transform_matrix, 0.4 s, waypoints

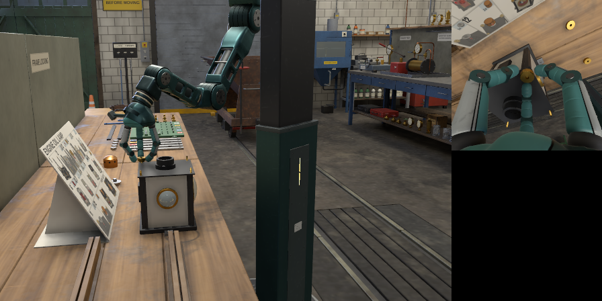R 26 538 189, 0 1 -100, -7 -100 -1, 31, tips 0 -24 152, 20 12 152, -20 12 153. Base. Camera -1067 1308 517, 67 -70 -23, -72 -69 -1
matrix: 0.998 -0.066 0.002 0.026 -0.066 -0.998 0.009 0.538 0.002 -0.009 -1.000 0.189; gripper: 0.031; thumb: 0.000 -0.024 0.152; index: 0.020 0.012 0.152; middle: -0.020 0.012 0.153
base: 0.000 0.000 0.000

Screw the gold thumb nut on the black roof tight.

matrix: 0.990 -0.139 0.000 0.025 -0.139 -0.990 0.004 0.538 -0.001 -0.003 -1.000 0.188; gripper: 0.021; thumb: 0.000 -0.020 0.152; index: 0.016 0.010 0.152; middle: -0.015 0.009 0.153
base: 0.000 0.000 0.001
